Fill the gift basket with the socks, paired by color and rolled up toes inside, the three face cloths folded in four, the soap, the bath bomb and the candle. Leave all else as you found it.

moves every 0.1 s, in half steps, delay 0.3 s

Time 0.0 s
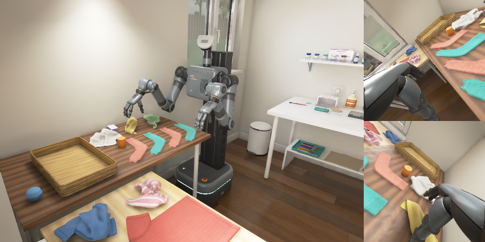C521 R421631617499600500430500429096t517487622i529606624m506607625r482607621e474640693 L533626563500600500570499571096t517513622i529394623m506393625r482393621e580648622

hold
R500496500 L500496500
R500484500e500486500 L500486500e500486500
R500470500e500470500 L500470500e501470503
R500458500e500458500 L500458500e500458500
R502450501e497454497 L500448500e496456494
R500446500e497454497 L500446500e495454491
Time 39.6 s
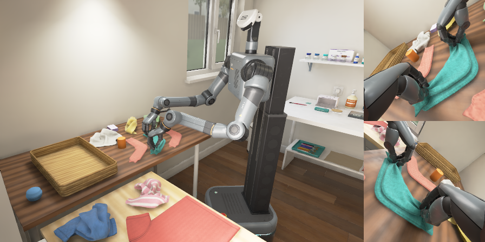C521 R449656593500600500430500429000t516545620i524557624m506558624r487553621e548608642 L464656546500600500599500484000t517455621i525441625m506444624r487448621e567610498

hold
Rt505524487
Rt503517492i499486495m500493497r500501500 Lt503481491i499516494m500507497r500499500
Rt501501500i500496499m500499500r500505500 Lt501498499i499507498m500501500r500495500
Rt500490503i500502501m500502501r499507500 Lt500510502i500499500m500497501r499492500
Rt500488503i500504501m500503501 Lt500512502i500498500m500496501
Rt501488503 Lt500512502m500496500
Rt500494501 Lt500506501m500498500
Rt500499500 Lt500501500
Rt500500499i500502500m500501500r500502500 Lt500502500i500497500m500498500r500497500
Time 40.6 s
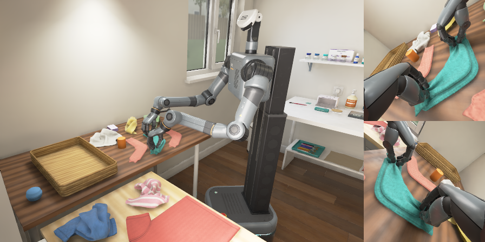C521 R449656593500600500430500429004t517538623i525558625m506559624r486559621e548608642 L464656546500600500599500484004t517462623i525441625m506441625r486441621e567610498

Rt500499500m500502500r500503500
Rt500498500i500502500m500502500 Li500498500m500498500
hold
Rt500498500i500502500m500502500r500502500 Lt500503500i500498500m500497500r500497500
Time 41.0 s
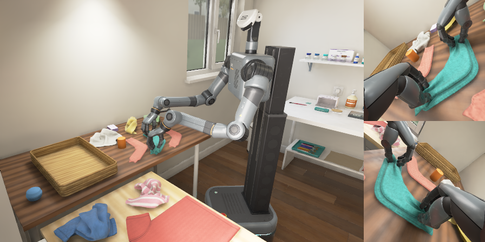C521 R449656593500600500430500428012t517533623i525561625m506561625r486561621e548608642 L464656546500600500599500484013t517468623i525438625m506439624r486438621e567610498

Rt500497500i500503500m500503500r500503500
Lt500502500i500498500
hold
Rt500498500i500502500m500502500r500501500 Lt500502500i500497500m500497500r500498500
Rt500497500i500503500m500503500r500503500 Lt500503500r500497500
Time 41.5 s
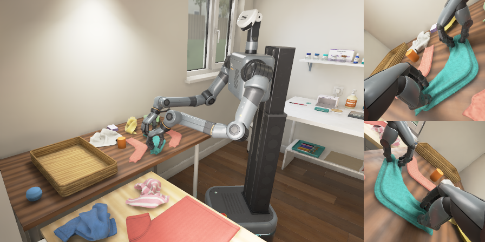C521 R449656593500600500430500428019t517529624i525564625m506564625r486565621e548608642 L464656546500600500599500484020t517472623i525435625m506435624r486435621e567610498

hold
Li500499500
Rt500498500i500502500m500502500r500501500 Lt500502500i500497500m500498500r500498500
Rt500497500i500503500m500503500r500502500 Lt500503500m500497500r500497500
Rr500502500 Lr500498500
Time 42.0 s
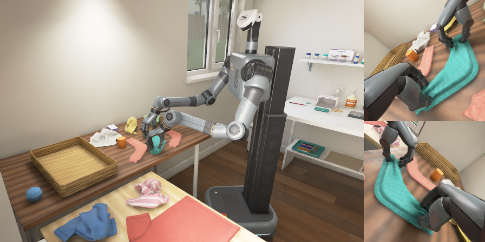C521 R449656593500600500430500428026t517526624i525568625m506568625r485569621e548608642 L464656546500600500599500484026t517475623i525432625m506432624r485432621e567610498

hold
Rt500498500i500501500m500501500r500502500 Lt500502500i500498500m500498500r500498500
Rt500497500i500503500m500503500r500503500 Lt500503500i500497500m500497500r500497500
hold
Lm500499500
Rt500498500i500501500m500501500r500502500 Lt500502500i500498500m500498500r500498500
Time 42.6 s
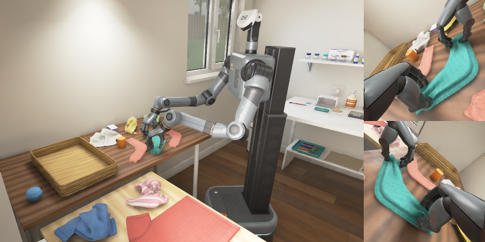C521 R449656593500600500430500428031t517523624i526571625m506571625r485571621e548608642 L464656546500600500599500484032t517477623i526429625m506429624r485429621e567610498

Rt500497500i500503500m500503500r500503500 Lt500503500i500497500m500497500r500497500
hold
Lm500499500
R500498500t500498500r500501500 Lt500502500i500499500m500499500r500499500
R502492501i500501500m500501500r500501500 L498494499
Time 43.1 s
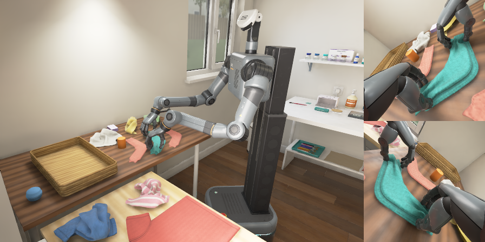C521 R449656593500600500430500428038t516519624i526574625m506574625r485575621e548608642 L464656546500600500599500484039t516481623i526425625m506425625r485425621e567610498

R501486503t500498500r500502500 L498486499t500502500i500498500m500498500r500498500
R499484502i500501500m500501500 L498482499
R498480499t501500500i500499500m500499500r500500499 L498482499t500499500i500501500m500501500r500501500
R495462496i500499500m500499500r500499500 L495464496i500501500m500501500r500501500
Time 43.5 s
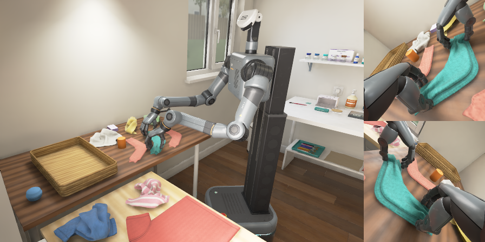C521 R449656593500600500430500428043t516517624i526576625m506577625r485577621e548608642 L464656546500600500599500484043t516483623i526424625m506423625r485423621e567610498

R492446493r500498500 L491446490t501498500i500502500m500503500r500503500
R489438489t500505499i500497499m500498499r500498500 L489436489t501495500i500503500m500501500
R491442490t500502500i500499500m500499500 L489440489t500499500i500501500m500501500
R494464493t500504500i500497500m500498500 L492462493t500495500i500504500m500502500
